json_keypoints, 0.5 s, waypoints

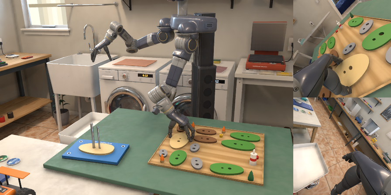R 541 -176 278, 0 0 -100, 100 0 0, 96, tips 15 -12 123, 21 106 124, 4 106 125, -13 107 122, -28 104 102. L 237 569 19, -4 -5 -100, 83 -56 -1, 85, tips 14 1 124, 24 -100 126, 6 -98 125, -10 -40 66, -22 -39 59. Base. Camera 640 1748 657, -19 -93 -33, -98 21 -3
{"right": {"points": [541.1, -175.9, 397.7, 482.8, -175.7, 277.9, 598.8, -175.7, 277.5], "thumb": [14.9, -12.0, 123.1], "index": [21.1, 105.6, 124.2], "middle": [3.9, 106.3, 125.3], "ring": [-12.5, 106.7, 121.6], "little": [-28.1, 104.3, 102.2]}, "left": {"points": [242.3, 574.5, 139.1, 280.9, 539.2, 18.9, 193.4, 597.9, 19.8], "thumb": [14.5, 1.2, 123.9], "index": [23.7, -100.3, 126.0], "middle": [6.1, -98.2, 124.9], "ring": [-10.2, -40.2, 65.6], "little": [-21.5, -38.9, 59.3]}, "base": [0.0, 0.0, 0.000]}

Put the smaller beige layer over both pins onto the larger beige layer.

{"right": {"points": [541.2, -174.5, 397.9, 482.9, -174.5, 278.1, 598.9, -174.4, 277.8]}, "left": {"points": [245.0, 576.2, 160.7, 274.8, 545.0, 40.5, 202.5, 594.3, 41.6], "thumb": [16.4, -28.1, 123.0], "index": [23.6, -91.2, 128.3], "middle": [6.1, -85.2, 124.9], "ring": [-10.1, -40.2, 61.3], "little": [-21.0, -39.9, 54.7]}}
